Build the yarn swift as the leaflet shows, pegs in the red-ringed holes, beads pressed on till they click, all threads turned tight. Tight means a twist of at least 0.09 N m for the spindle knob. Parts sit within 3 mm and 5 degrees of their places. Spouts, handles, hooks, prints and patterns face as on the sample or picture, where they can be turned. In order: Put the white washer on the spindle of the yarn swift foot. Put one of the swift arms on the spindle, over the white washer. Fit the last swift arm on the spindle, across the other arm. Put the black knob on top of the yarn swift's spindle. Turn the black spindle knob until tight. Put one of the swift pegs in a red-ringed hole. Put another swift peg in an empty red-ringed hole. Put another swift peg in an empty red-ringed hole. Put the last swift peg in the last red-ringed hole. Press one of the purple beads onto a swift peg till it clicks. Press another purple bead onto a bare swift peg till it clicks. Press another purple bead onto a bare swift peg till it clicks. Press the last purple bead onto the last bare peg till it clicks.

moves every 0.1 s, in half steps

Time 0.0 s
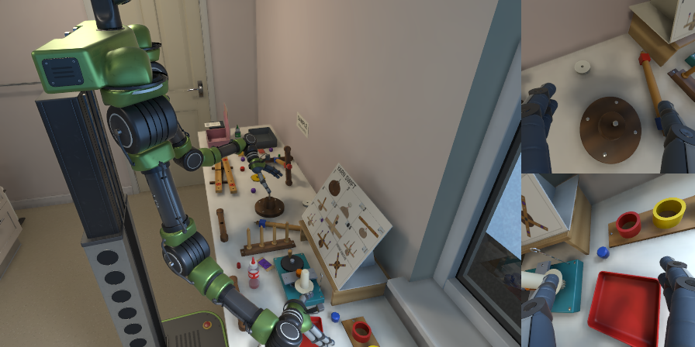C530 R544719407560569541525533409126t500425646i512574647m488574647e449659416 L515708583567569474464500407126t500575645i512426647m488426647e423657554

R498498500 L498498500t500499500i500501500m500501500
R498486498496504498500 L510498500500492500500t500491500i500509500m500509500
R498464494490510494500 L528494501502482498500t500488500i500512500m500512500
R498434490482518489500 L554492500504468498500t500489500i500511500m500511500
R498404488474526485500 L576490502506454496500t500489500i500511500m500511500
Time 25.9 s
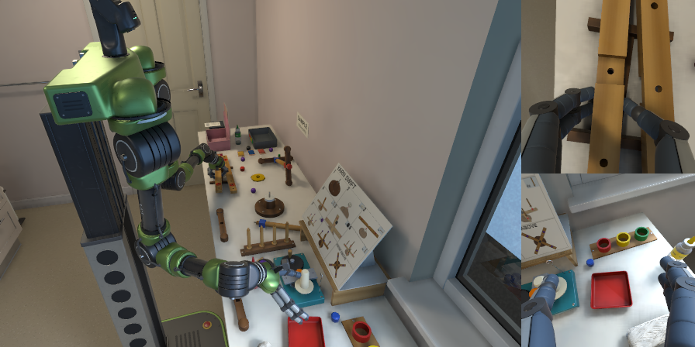C530 R528690405577564499498500400126t500425646i512574647m488574647e419675439 L436739653494591542599500513030t500524645i512476646m488477646e404677544

hold
L498498498
R498500498
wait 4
L498496498
L498488498
L500474498
L504460494500504500500
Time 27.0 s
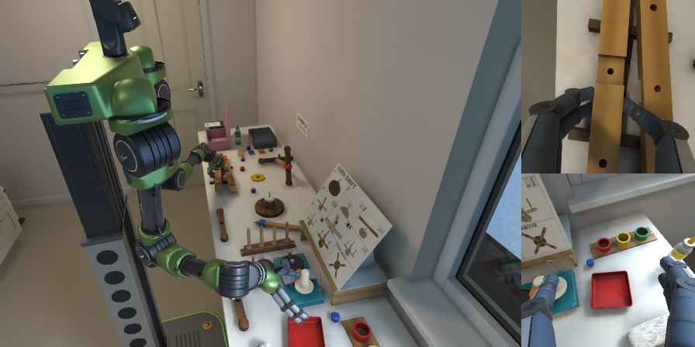C530 R528690405577564499498500400126t500425646i512574647m488574647e419675439 L436737653494591542599500513030t500524645i512476646m488477646e404677544

L514448486500508500500
L535448469502520500500
L558450452502534500500
L580456435500548500500
L595458421500558500500
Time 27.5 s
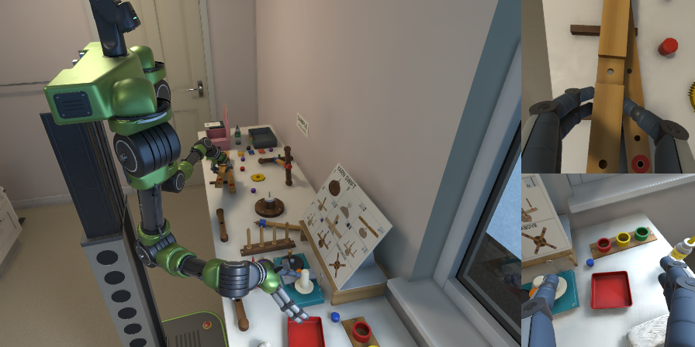C530 R528690405577564499498500400126t500425646i512574647m488574647e419675439 L445728647501590543600500496030t500524645i512476646m488477646e404677540

L597460403500564500500
L590462387500566498500
L572464370500566498500
L553464358500562498500
L539464349500560500500
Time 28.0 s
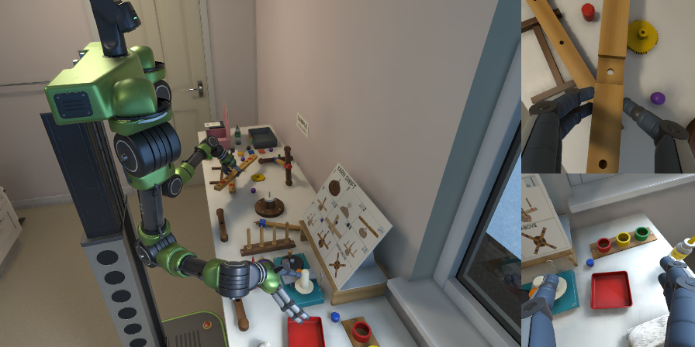C530 R528690405577564499498500400126t500425646i512574647m488574647e419675439 L463720623520590538588501453030t500524645i512476646m488477646e401677532

L533466347500560500500
L531466347498560500500
L531468347498558498500
L531468345498558498500
L531468345498558500500
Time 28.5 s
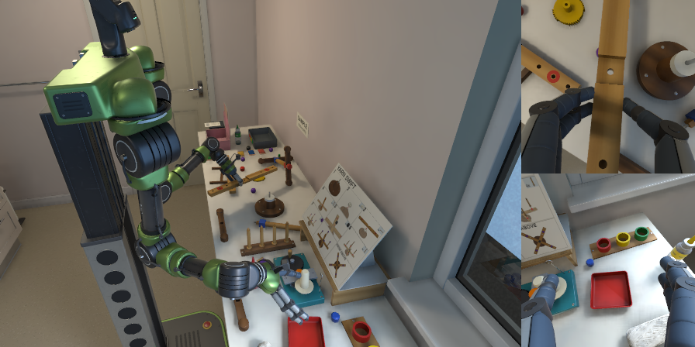C530 R528690405577564499498500400126t500425646i512574647m488574647e419675439 L471713591533590527561501421030t500524645i512476646m488477646e393676520

L531466345500558500500
L531466347500558500500
L531468351498558498500
L529470357498556498500
L524474379498548500500
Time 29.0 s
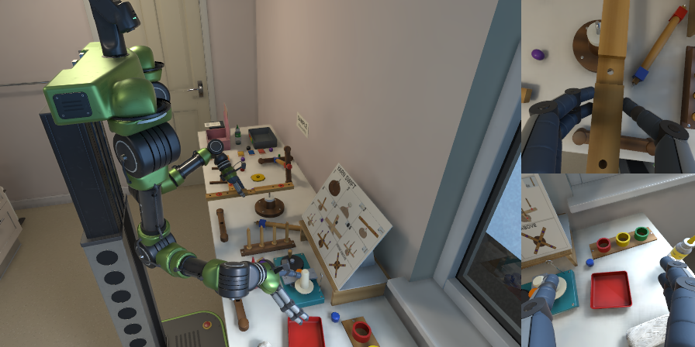C530 R528690405577564499498500400126t500425646i512574647m488574647e419675439 L478707560541590511524501403030t500524645i512476646m488477646e384675520

L519480403498538500500
L512488440
L505494470
L500496490t500479492i500519493
L498498496498502498500
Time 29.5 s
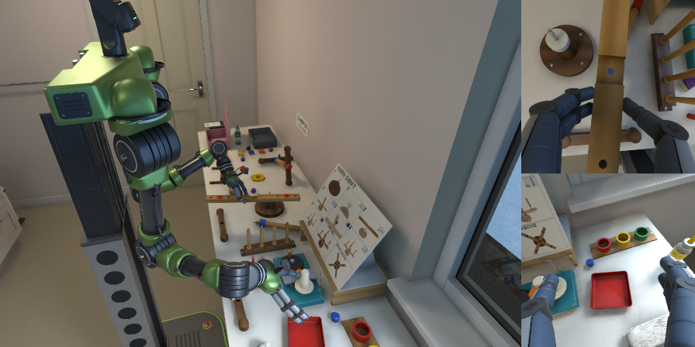C530 R528690405577564499498500400126t500425646i512574647m488574647e419675439 L480704547542591504508501400030t500524645i512476646m488477646e382675523

L498498498
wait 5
R496498500
hold
hold
hold
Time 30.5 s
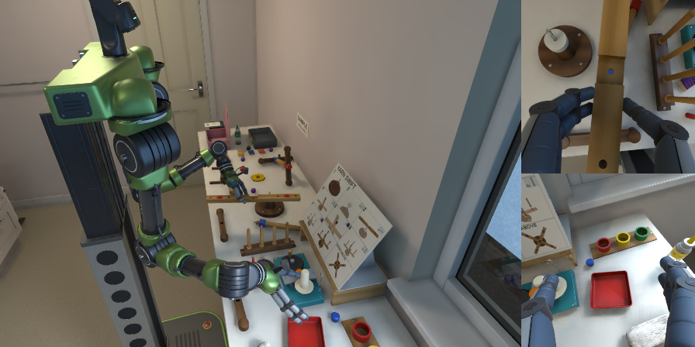C530 R528690405577564499498500400126t500425646i512574647m488574647e419675439 L480704547542590503507500400030t500524645i512477646m488477646e382675523

hold
B501506503
B503516508
B505528513
B506539518
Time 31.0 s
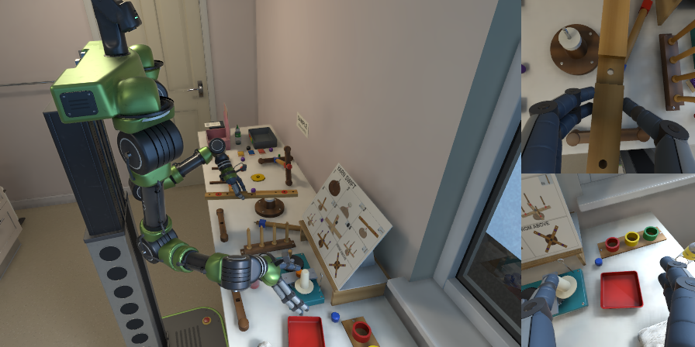C530 R529691416577564501501501400126t500425646i512574647m488574647e418675446 L478704556542590505510501400030t500524645i512477646m488477646e380675528

B507549522
R497496508498500500500 B508556526
B509561528
B509564530
B509564530
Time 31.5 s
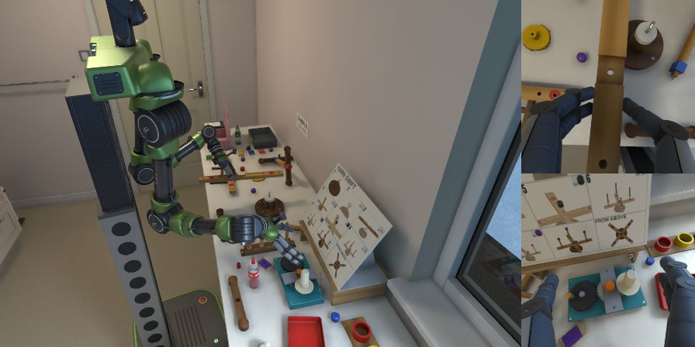C530 R529690463576564509511500401126t500425646i512574647m488574647e416675478 L463704597542591508520500402030t500524645i512477646m488477646e370675557

B509563530
B509559528
B508553525
B507546522
L499496494502500500500 B505537518
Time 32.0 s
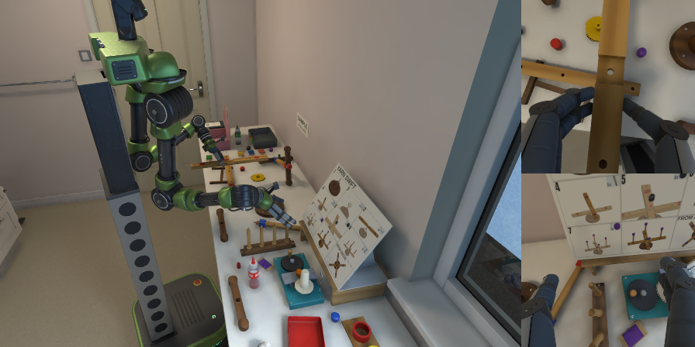C530 R524690505575564515521500402126t500425646i512574647m488574647e410675511 L446705632541590512529499404030t500524645i512477646m488477646e356675584

B504526512
B502514506
hold
hold
hold
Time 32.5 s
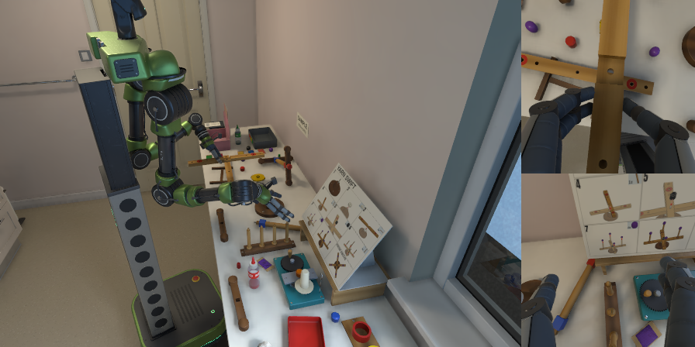C530 R523690511575564517522500402126t500425646i512574647m488574647e409675518 L443704637540591513531500405030t500524645i512477646m488477646e353675590

hold
hold
hold
hold
hold
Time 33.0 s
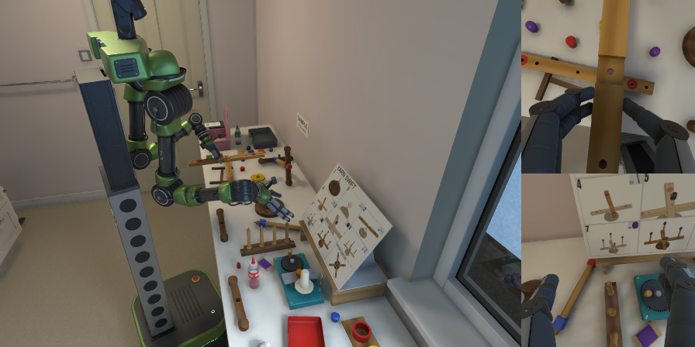C530 R523690512575564517522500402126t500425646i512574647m488574647e408675518 L442704638540591513531500405030t500524645i512477646m488477646e353675590

hold
L518498480500508500500
L540498461500518500500
L570498437500530500500
L590498417501540498500
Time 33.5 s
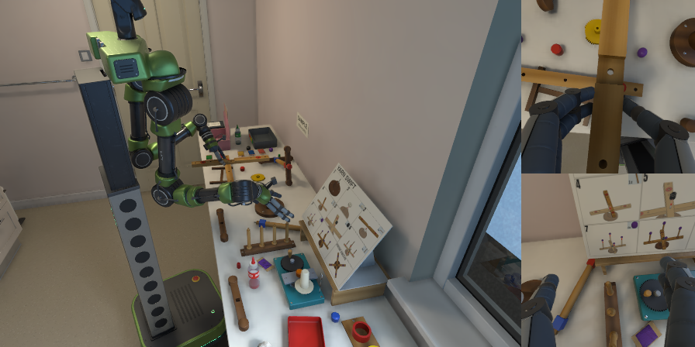C530 R523690511575564517522500402126t500425646i512574647m488574647e408675518 L450704631541591509520501402030t500524645i512477646m488477646e354675594

L606500403501546498500
L613500395498550499500
L618498392498552499500
L618500390498554499500
L618508390499554498500
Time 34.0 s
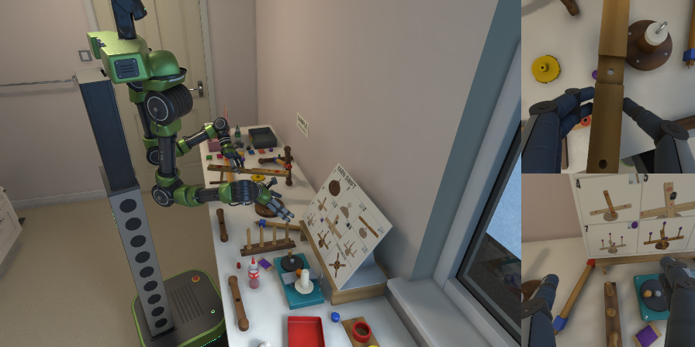C530 R523690511575564517522500402126t500425646i512574647m488574647e408675518 L474705609541591494485501401030t500524645i512477646m488477646e371677606

L618516392498552499500
L613528395498550499500
L607534401500548500500
L590534415501542498500
L570528435499532498500t500480493i500520492m500519493
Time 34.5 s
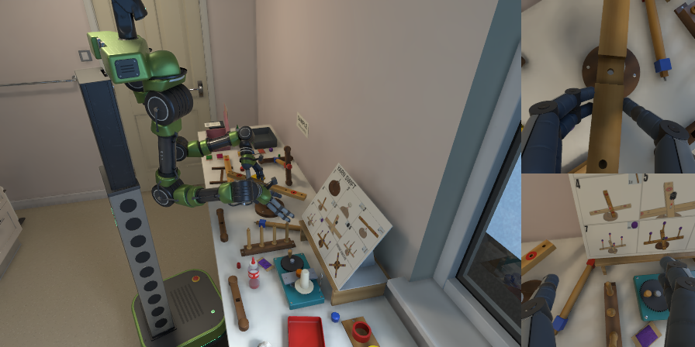C530 R523690511575564517522500402126t500425646i512574647m488574647e408675518 L497711588537591481452501412030t500524645i512477646m488477646e397673608

L542516460499520498500
hold
L504500495
hold
hold
